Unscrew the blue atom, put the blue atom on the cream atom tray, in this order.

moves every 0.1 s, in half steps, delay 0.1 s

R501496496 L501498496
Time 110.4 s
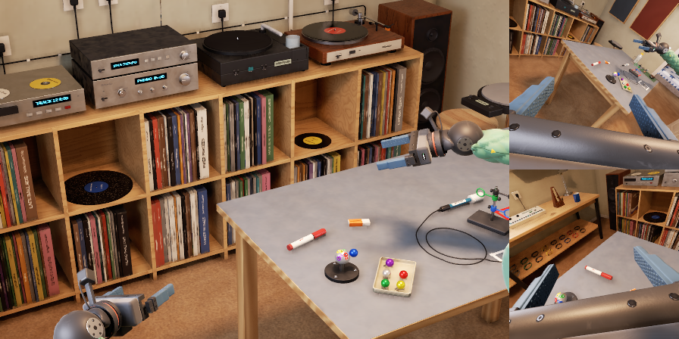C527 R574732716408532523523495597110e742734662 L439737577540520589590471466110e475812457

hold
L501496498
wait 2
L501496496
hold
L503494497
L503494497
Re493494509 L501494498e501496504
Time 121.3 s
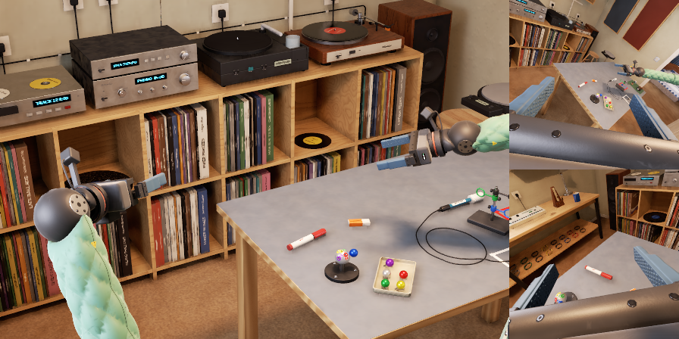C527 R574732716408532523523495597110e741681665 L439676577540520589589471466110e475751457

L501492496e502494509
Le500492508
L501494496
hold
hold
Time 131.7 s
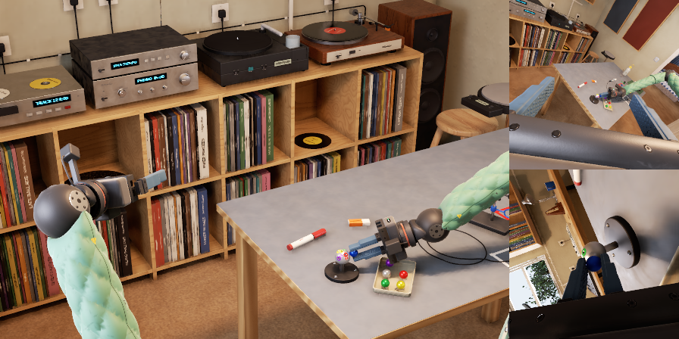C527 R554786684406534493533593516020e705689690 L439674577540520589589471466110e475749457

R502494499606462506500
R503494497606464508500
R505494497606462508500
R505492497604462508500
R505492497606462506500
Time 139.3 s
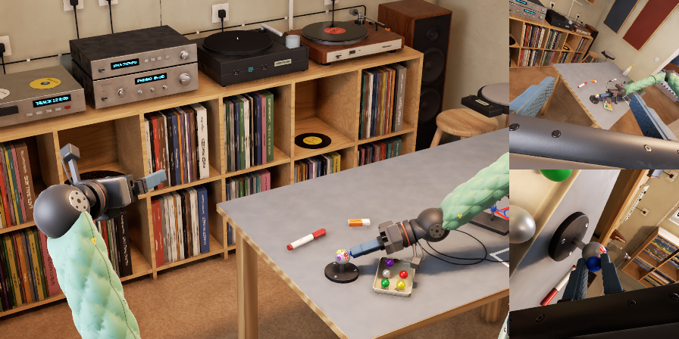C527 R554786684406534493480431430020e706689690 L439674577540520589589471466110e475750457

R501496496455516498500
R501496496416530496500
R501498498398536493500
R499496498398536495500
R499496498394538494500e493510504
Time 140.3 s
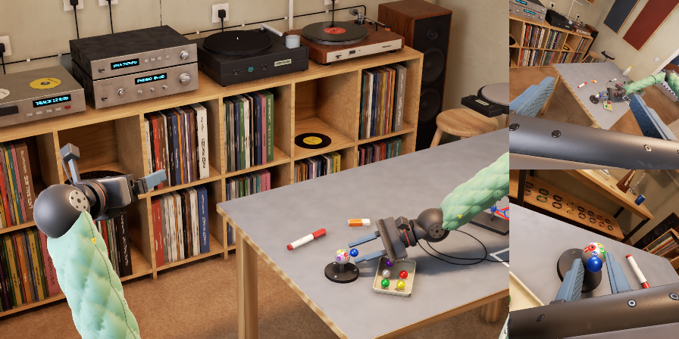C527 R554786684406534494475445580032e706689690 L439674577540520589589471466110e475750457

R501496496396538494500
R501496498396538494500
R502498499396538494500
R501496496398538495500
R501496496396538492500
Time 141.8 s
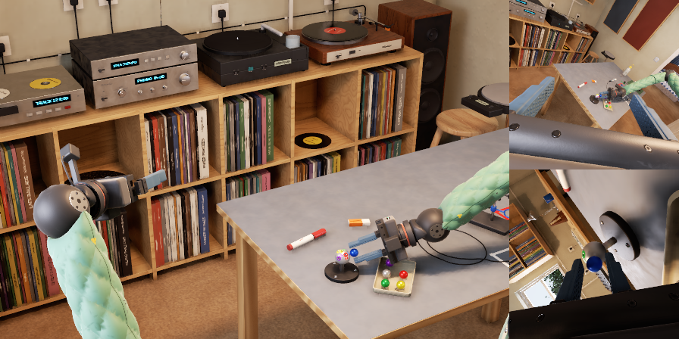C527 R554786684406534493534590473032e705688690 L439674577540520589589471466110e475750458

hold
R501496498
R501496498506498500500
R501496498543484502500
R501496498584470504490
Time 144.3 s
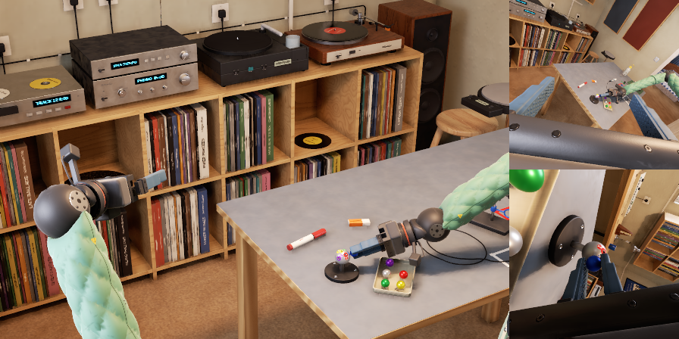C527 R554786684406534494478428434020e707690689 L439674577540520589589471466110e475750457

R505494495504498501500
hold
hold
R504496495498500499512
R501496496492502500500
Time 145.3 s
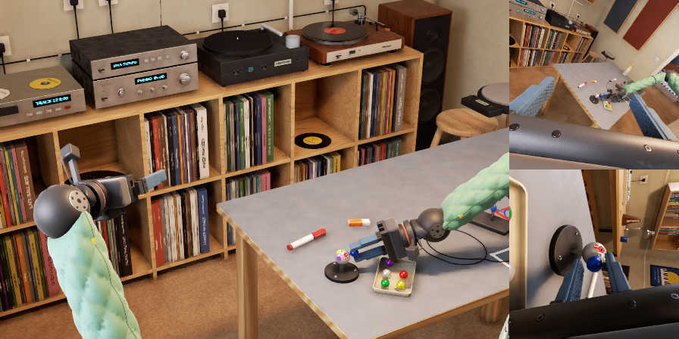C527 R554786684406534494466406499032e706689690 L439674577540520589589471466110e475750457

R501496496396538494500
R501494496394538494500
R503496497394538494500
R501496498398538495500e493510504
R501496498396538494500
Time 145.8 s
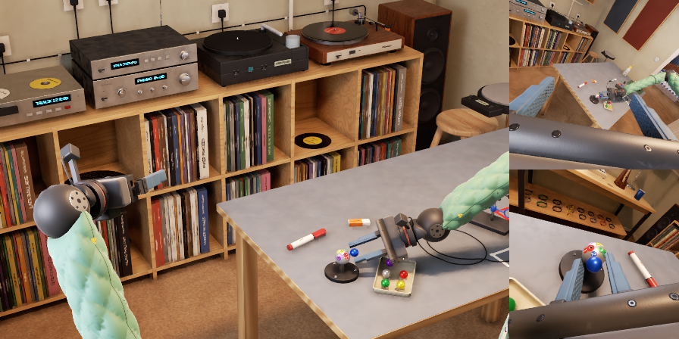C527 R554786684406534494478454586032e706689690 L439674577540520589590471466110e475750457

R501498496398536495500
R501496496396536494500
R501496498396538494500
R502496499396538492500
R501496496394538494500
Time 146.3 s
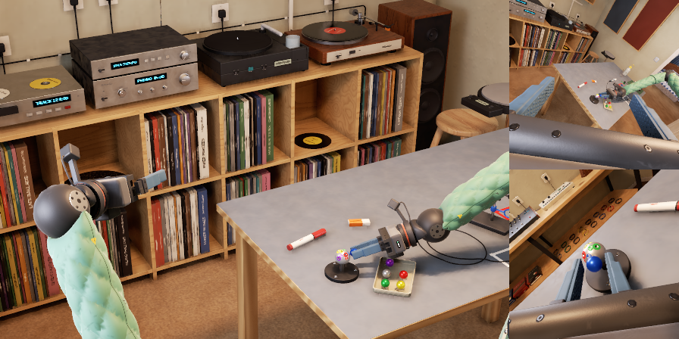C527 R554786684406534494511547588032e705689690 L439674577540520589589471466110e475750458

R501498496394538494500
R501496498398536493500
R501496498396538492500
R501496498396538494500e493512502 Le502498509
R501496496402536496500
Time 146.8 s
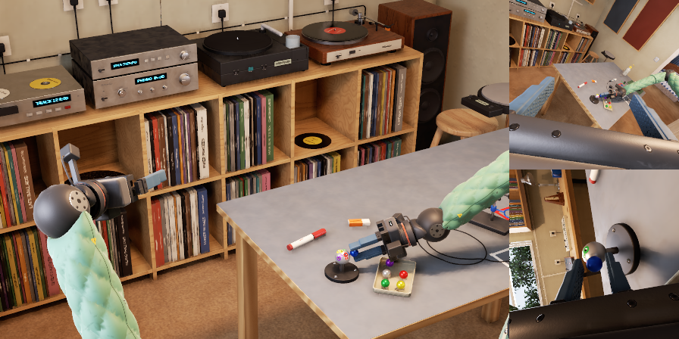C527 R555786684406534494534594503032e705688690 L439674577540520589589471466110e475750458

R501496498437522497500
R501500496476508497500
hold
R501496496500500500482
hold
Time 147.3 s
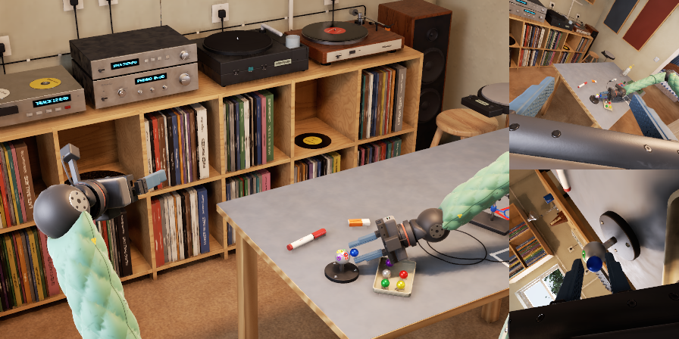C527 R554786684406534494534590473032e705689690 L439674577540520589589471466110e475750458

hold
hold
R501496498508498500500
R501496498545484502500
R501496498584470504490
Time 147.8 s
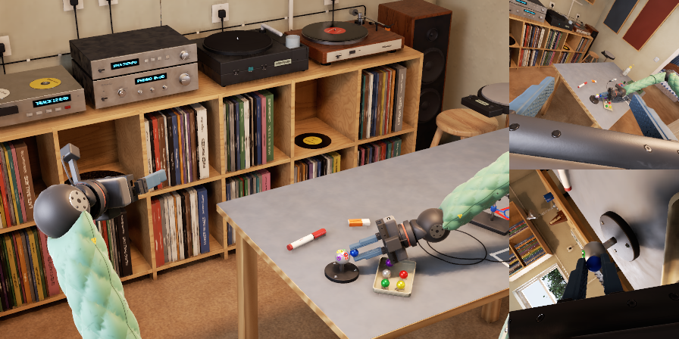C527 R554786684406534493534593487020e705689690 L439674577540520589589471466110e475750458

R501496498602464507500
R502494499604462508500
R503494497604464506500
R505494497606464508500
R505494497606462508500
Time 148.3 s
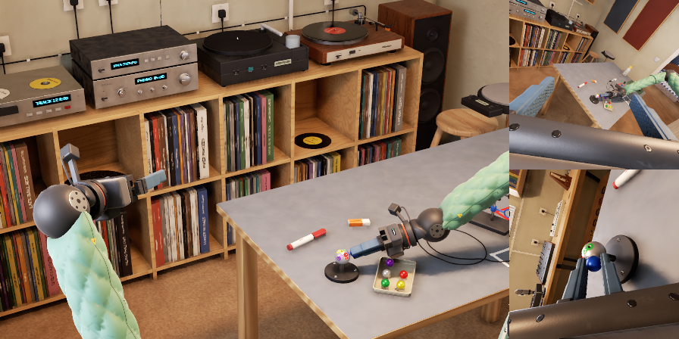C527 R554786684406534494516560578020e705688690 L439674577540520589589471466110e475750458

R505492497604462506500e498510501 Le500498506
R505492497604462508500e498512501
R505492497606462508500
R505492497606462508500
R505492497604462508500
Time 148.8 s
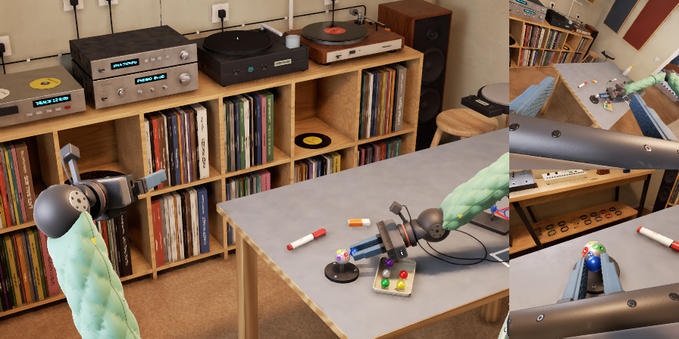C527 R555786684406534493482467593020e706689690 L439674577540520589589471466110e475750457

R505492497604462508500
R505492497604462508500
R505492495604464508500
R505494495606462508500
R505494495606462508500
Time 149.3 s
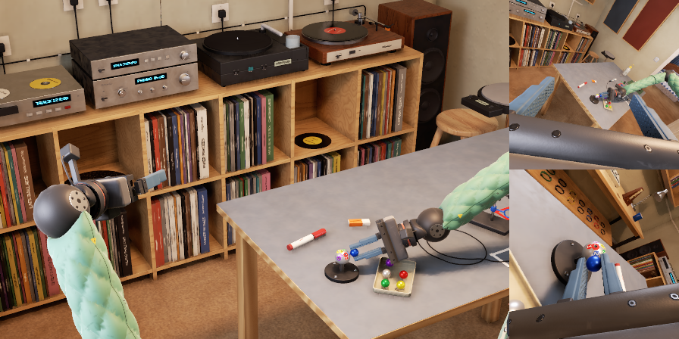C527 R555786684406534494465407514020e706689690 L439674577540520589589471466110e475750457

R505494495604462508500
R505494495602464507500e498512501 Le500498508
R505494495598466506500
R505494495565476504500
R505494495524490503500
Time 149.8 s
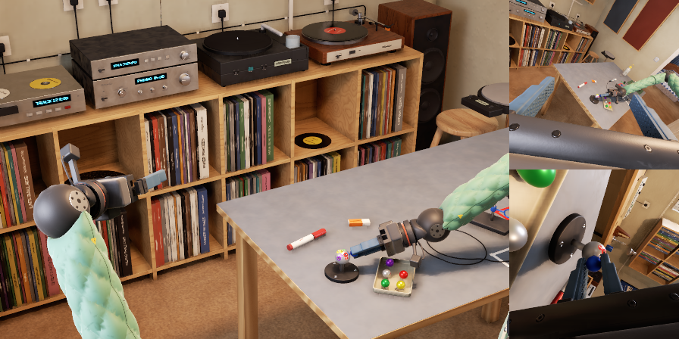C527 R555786684406534494479430432020e707690689 L439674577540520589589471466110e475750457

R505494495504498501500
hold
R505494497498500499512
R503496497
R501496496492504500500
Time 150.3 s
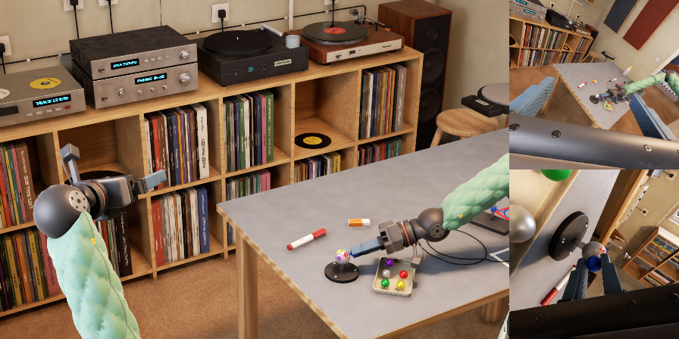C527 R555786684406534493480431431028e707690689 L439674577540520589589471466110e475750457

R501496496457516498500
R499496498418530496500
R499498498400536493500
R501498496394538494500
R501496496396538494500
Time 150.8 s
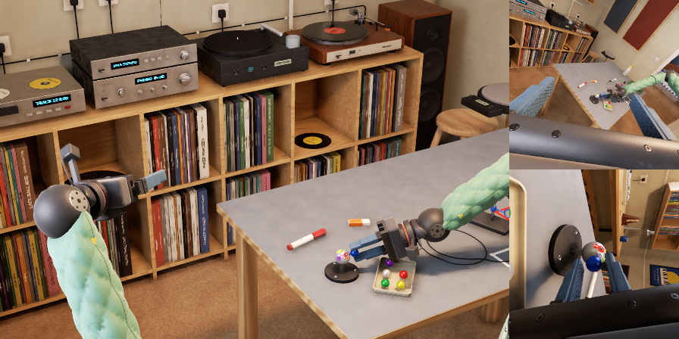C527 R555786684406534494466406500032e706690690 L439674577540520589589471466110e475750457

R501496496398536495500
R501496498396536494500
R501498498394538494500
R501496498396538494500
R501496496398538495500e493508504
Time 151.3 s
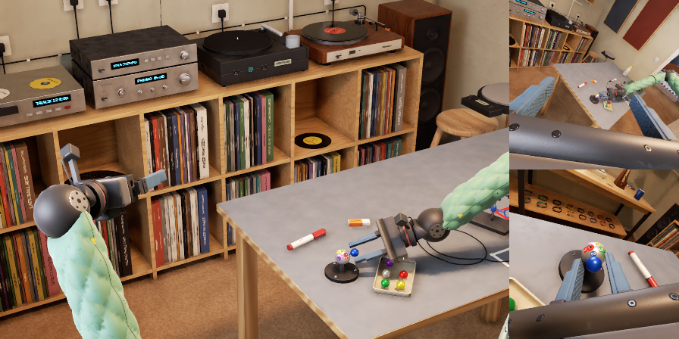C527 R555786684406534494478455586032e706689690 L439674577540520589589471466110e475749457

R501494498398536493500
R501496496396536492500
R501496496398538495500
R501496498396538494500
R501498498396536494500
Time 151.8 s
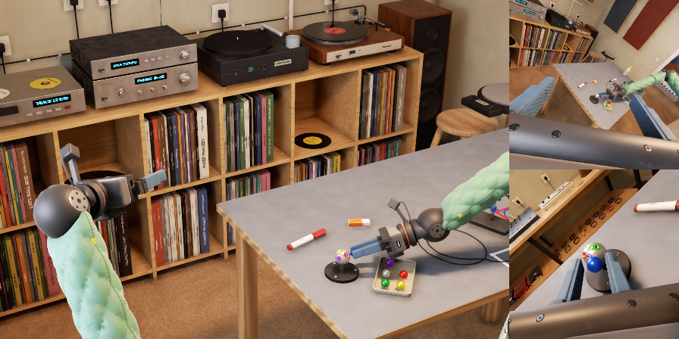C527 R555786684406534494511547587032e706689690 L439674577540520589589471466110e475750457

R501496498394538494500
R501496496396538492500
R501496496396538492500e495512503 Le502498509
R501498496396538494500
R501496498396538494500
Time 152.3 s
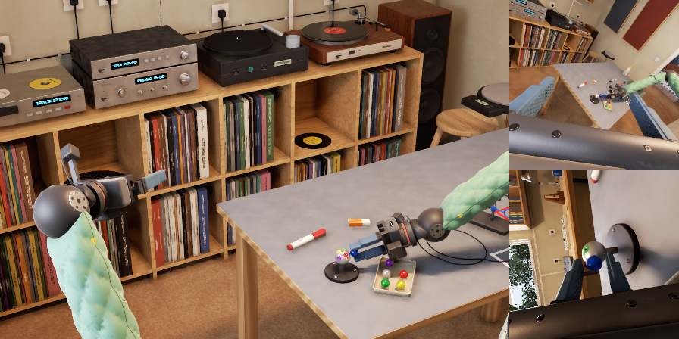C527 R554786684406533494533594504032e706689690 L439674577540520589589471466110e475750457

R503500497435524495500
R501496498478508498500
hold
R501496496500500500482
hold
hold
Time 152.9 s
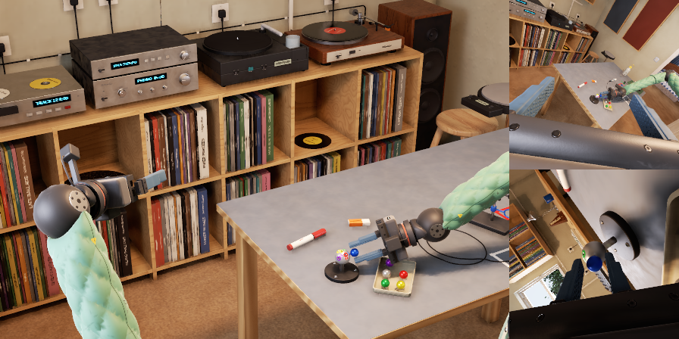C527 R555786684406534494534590473032e706689690 L439674577540520589589471466110e475750457

hold
hold
hold
hold
hold
R501496498508498502500
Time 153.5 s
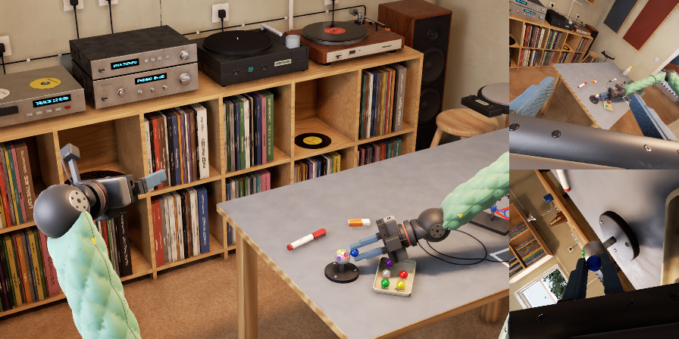C527 R555786684406534494534590473020e706689690 L439674577540520589589471466110e475750457

R501496498545484504490
R501496498584470504500
R501496498602464507500
R501494498604462508500
R502494499604462506500
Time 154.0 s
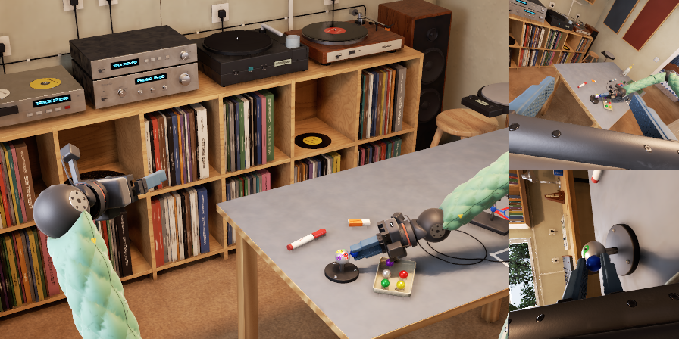C527 R555786684406534493527584547020e706688690 L439674577540520589589471466110e475750457

R502494499604464508500
R502494499604464508500
R505492497604464508500e495510503
R505492497606462508500e498512501
R503492497604462508500 Le499496504
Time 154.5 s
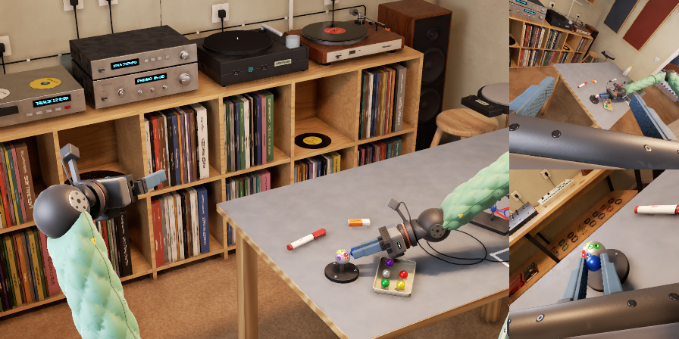C527 R555786684406534494495506600020e706689690 L439674577540520589589471466110e475750458

R503492497604462508500
R503492497606462508500
R503492497604462508500e498512501 Le499498510
R505492497606462508500
R505492497606462508500
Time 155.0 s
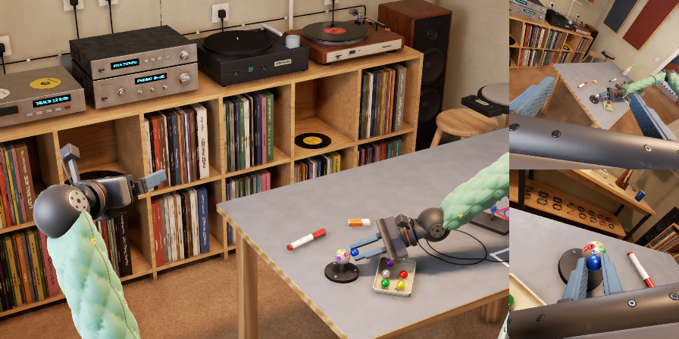C527 R555786684406534494468422554020e707690689 L439674577541520589589471466110e475749457

R505494495606462508500
R504494495604462508500
R504494495604462508500
R505494495604462508500
R505494495598466506500
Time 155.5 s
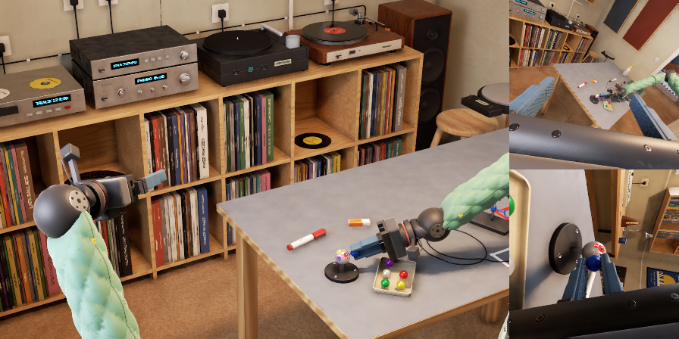C527 R555786684406534493473416454020e707690689 L439674577540520589589471466110e475749457

R505494495561478504500
hold
hold
R503496497500500500512
R501496496492502500500
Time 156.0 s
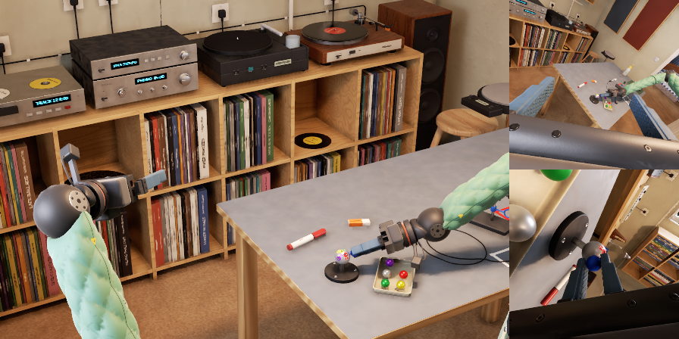C527 R555786684406534494480431430020e707690689 L439674577540520589589471466110e475749457

R499496496455516498500
R501496496416530496500
R501498496398536493500e489508503
R501498498396538494500
R499496498394538494500
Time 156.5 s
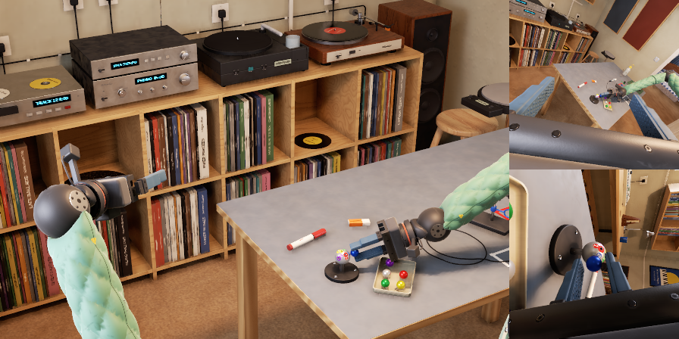C527 R555786684406534494466406498032e707690689 L439674577540520589589471466110e475750457

R501496496394538494500
R501496496396538494500
R501496496398538493500
R501496498394538494500
R501496498394538494500
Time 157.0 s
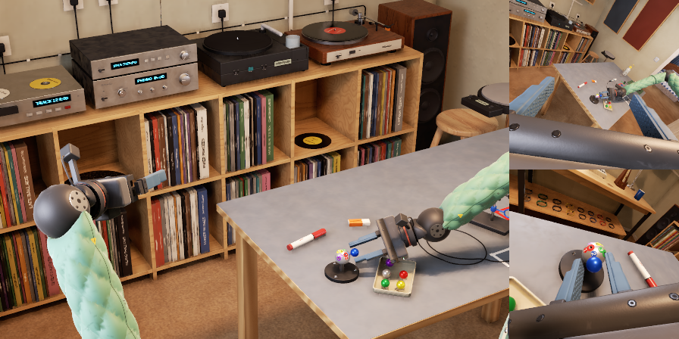C527 R555786684406534494478454586032e706689690 L439674577540520589589471466110e475749457

R501498496396538494500e493512504 Le500496508
R501496496398538495500
R501494498394538494500
R503500497392538493500
R501498498396538494500
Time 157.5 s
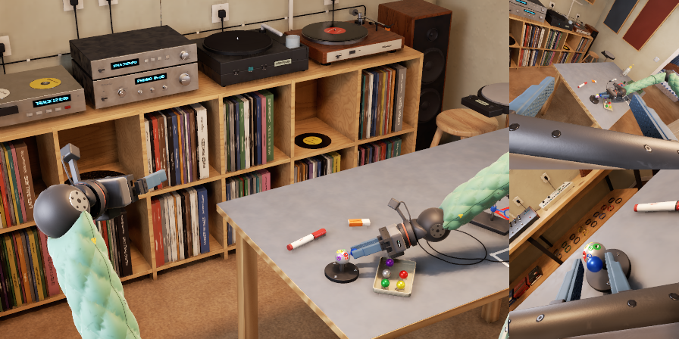C527 R555786684406534494511547587032e706689690 L439674577540520589589471466110e475749457

R501496498394538494500
R501496498396538492500
R501496496398538493500
R501496496396538494500
R501496498402534496500
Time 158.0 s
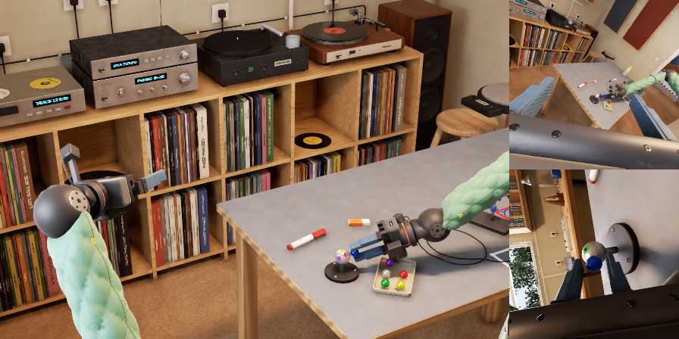C527 R555786684406534494534594502032e706688690 L439674577540520589589471466110e475749457

R501496498439522496500
R501496498480508499500
R501496496
R501498496500500500482
hold
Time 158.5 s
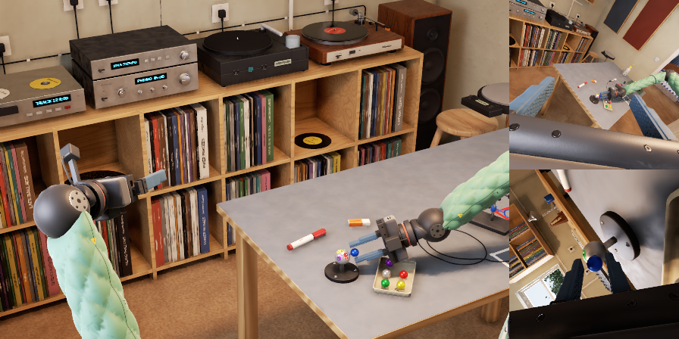C527 R555786684406534494534590473032e705688690 L439674577540520589589471466110e475749457

hold
hold
R501494498508496500500
R501494498545484502500
R501494498583470506490e495514503 Le499498510
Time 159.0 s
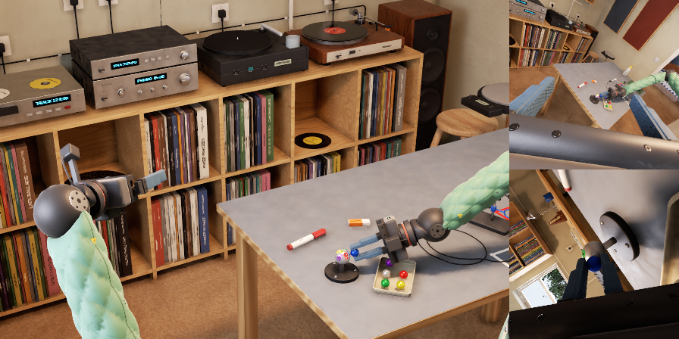C527 R555786684406534494535593487020e705688690 L439674577540520589589471466110e475749457

R501494496602464507500
R503494497604464508500
R503494497604462508500
R503494497604462508500
R505494497606462508500
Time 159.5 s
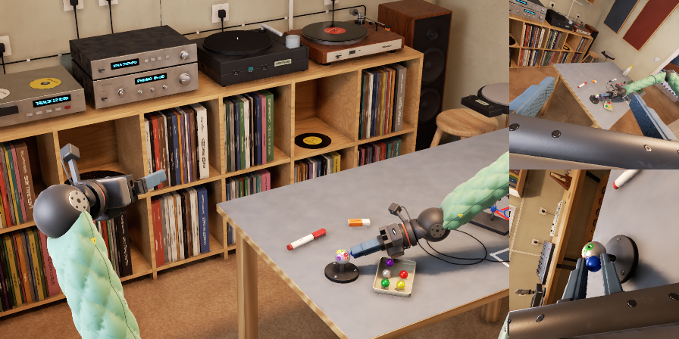C527 R555786684406534493516560579020e706689690 L439674577540520589589471466110e475749457

R505492497604464508500
R505492497604462508500
R505492497604462508500
R505492497606462508500e495510503
R505492497604462508500e495510503
